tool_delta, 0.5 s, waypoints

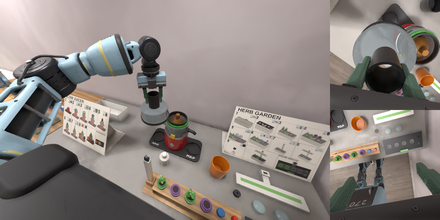R 353 78 83, 0 100 0, 92 0 -40, 110. L -51 275 429, 2 100 0, 99 -2 13, 52. Base. Head 23 38. Camera 1424, 0 61 79, 100 0 0

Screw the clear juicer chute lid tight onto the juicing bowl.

R500501500 L508619515500501500490 B500500500
